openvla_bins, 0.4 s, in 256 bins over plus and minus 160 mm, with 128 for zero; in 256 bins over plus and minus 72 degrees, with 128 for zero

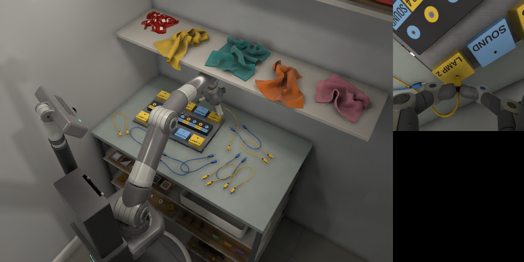R 111 -113 1867, 17 57 81, -33 -74 59, 5, tips 0 -16 158, 30 119 162, 0 12 160, -30 119 162. Base. Camera 1381, 0 -67 -74

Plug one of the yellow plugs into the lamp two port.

127 130 130 128 128 128 0 128 129 127 128 120 132 128 126 127 128 123 131 128 128 128
